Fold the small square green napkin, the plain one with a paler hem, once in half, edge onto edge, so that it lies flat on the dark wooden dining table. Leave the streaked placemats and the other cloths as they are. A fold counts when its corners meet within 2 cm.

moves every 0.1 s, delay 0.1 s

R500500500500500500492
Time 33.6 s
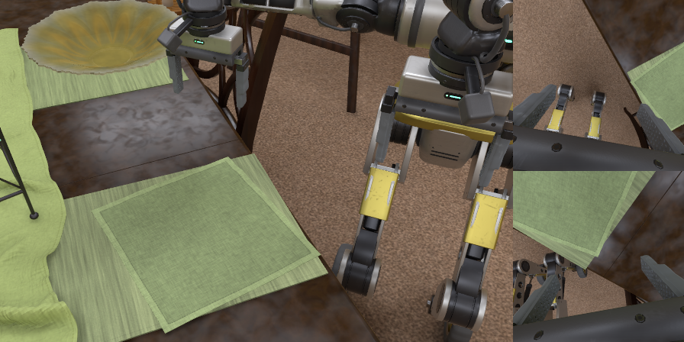C541 R480626444500600500407500536110e480602509 L554603370500600500407500536110e623560385

R494503496
R486508491500499500485
R475515483500497500500
R466520476500496500485
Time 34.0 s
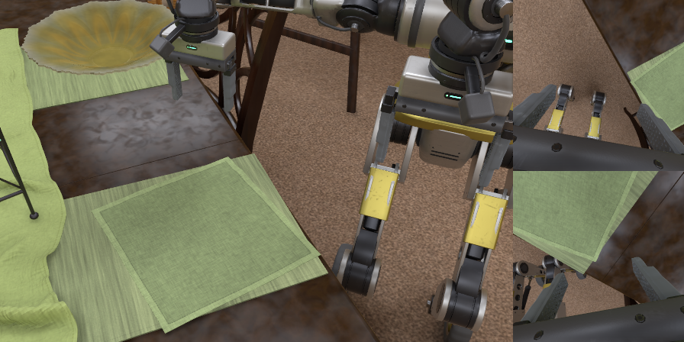C541 R476628441500600500406500535088e480601508 L554603370500600500407500536110e623560385

R460522473500496500500
R459523472500496500485
R458524472499496501500
R458524471499496501485
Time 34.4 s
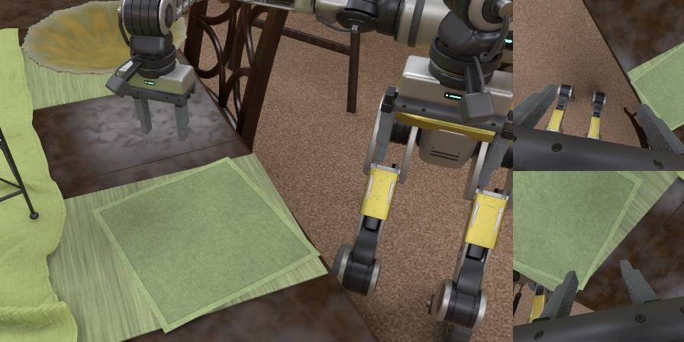C541 R459638430501600501404501530058e478593500 L554603370500600500407500536110e623560385

R459524471499496501500
R459524471499495501493e500480450
R464521475500496500500e504484450
R471514480499498501500e505492459
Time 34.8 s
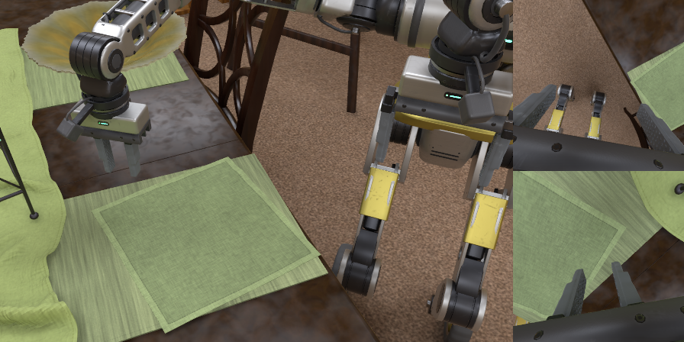C541 R442648418501600501403501523036e477583482 L553603370500600500407500536110e623560385

R482509488499498501500e503500474
Re502500491
R499500498
hold
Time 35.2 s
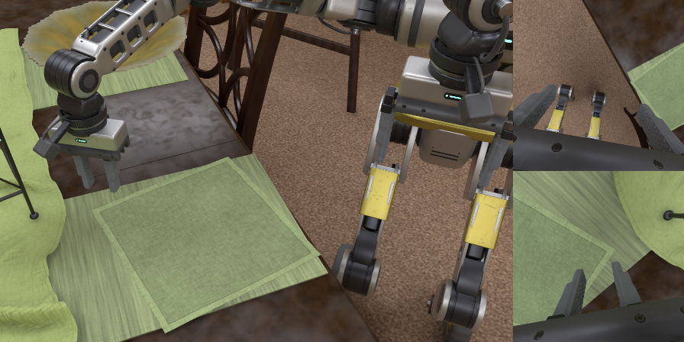C541 R435652414500600500402500521036e478582470 L554603370500600500407500536110e623560385

hold
R500506500
R499514499e501501494
R498522498e502502489
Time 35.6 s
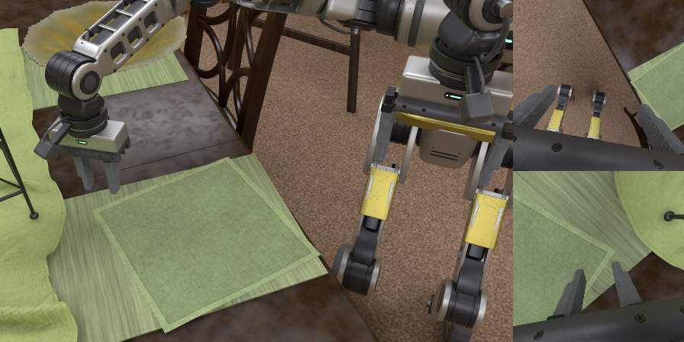C541 R435653414500600500402500521036e478582470 L554603370500600500407500536110e623560385

R497526497e502505486
R497526498e502507488
R498522498e503504486
R500517499e504499484
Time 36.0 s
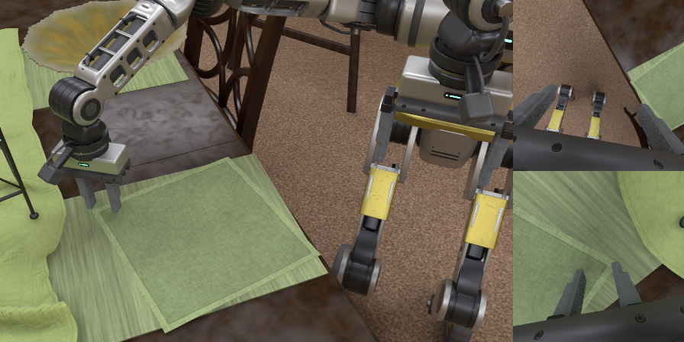C541 R434664413500600500402500521036e479584464 L553603370500600500407500536110e623560385

R500513499e507494484
R499508500e505496488
hold
hold
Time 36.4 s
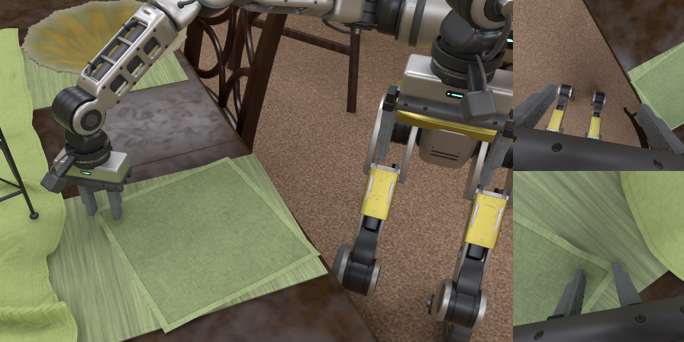C541 R434667412500600500402500521036e481582458 L554603370500600500407500536110e623560385

hold
R500505500500500500493
R501504500500500500490
R501503501500501500493
R502503501500501500490
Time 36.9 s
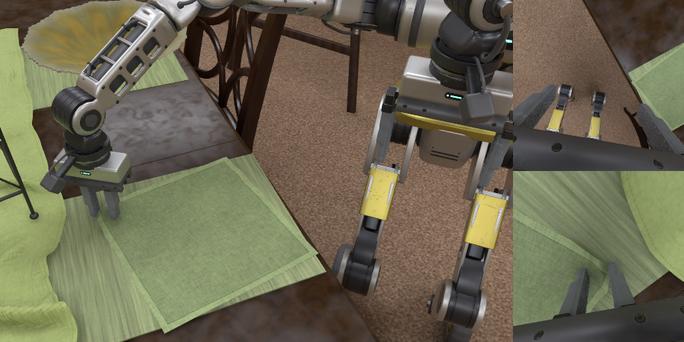C541 R434667412500600500402500521027e481582458 L554603370500600500407500536110e623560385

hold
R502503501501500500494
hold
R502503500500500500497
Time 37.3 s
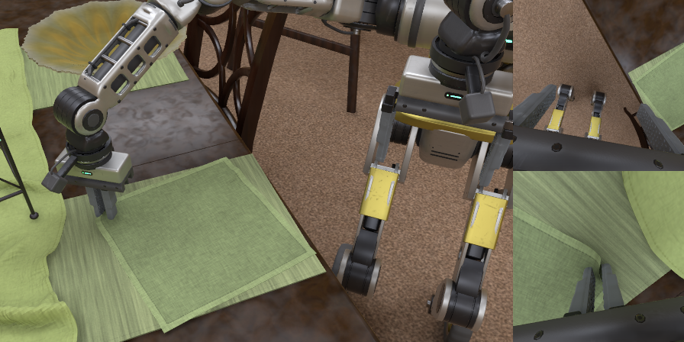C541 R435667412500600500402500522011e481581458 L554603370500600500407500536110e623560385

R503503500
R503503501500500499495
R503502501
hold
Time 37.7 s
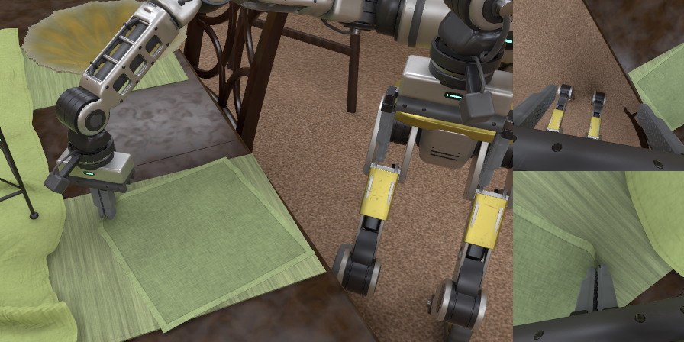C541 R436667412500600499402500522002e481581459 L554603370500600500407500536110e623560385

R502502500501500500500
hold
hold
hold
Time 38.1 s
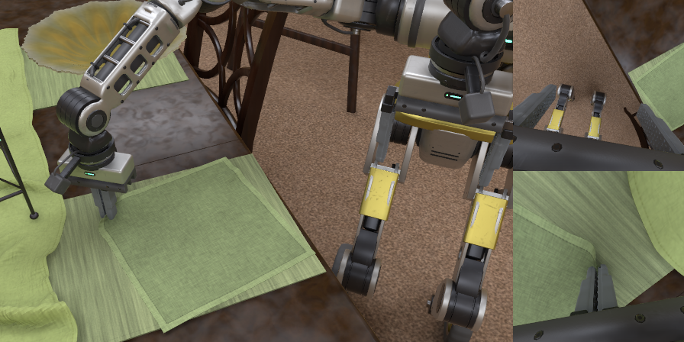C541 R436667412499600500402499522002e481580458 L554603370500600500407500536110e623560385

R502496501500497499500
R503490502500494499500
R506482503500490500500
R509476505500486500500
